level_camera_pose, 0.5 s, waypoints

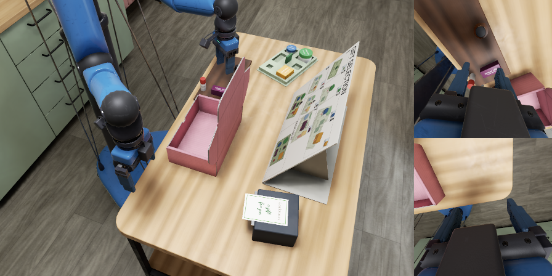R -187 714 483, 0 100 0, -37 0 -93, 94. L 47 772 968, 1 100 0, 48 0 -88, 53. Base. Camera 880, -2 77 63, 100 2 0
R453679371500600500463500407094 L512693492501600500548500412053 B500500500

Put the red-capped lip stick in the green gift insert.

L492695487500600500539500408053
